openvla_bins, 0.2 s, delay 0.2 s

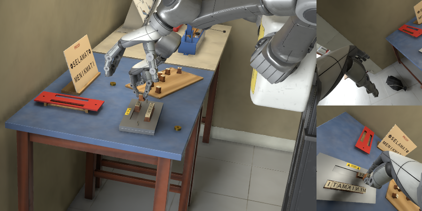R -62 -43 1941, 4 92 40, -92 -12 38, 3, tips 16 36 134, 17 64 135, 7 48 67, -11 46 60. L -65 -85 1397, -8 91 40, 98 16 -16, 104, tips 9 10 133, 25 -112 135, 6 -113 135, -11 -113 131. Base. Camera 815, 9 -91 -40

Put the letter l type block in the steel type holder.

126 131 124 128 118 124 0 128 128 128 128 128 128 128 128 128 128 128 128 128 128 128 128 128 128 255 128 128 128 128 128 128 128 128 128 128 128 128 128 128 128
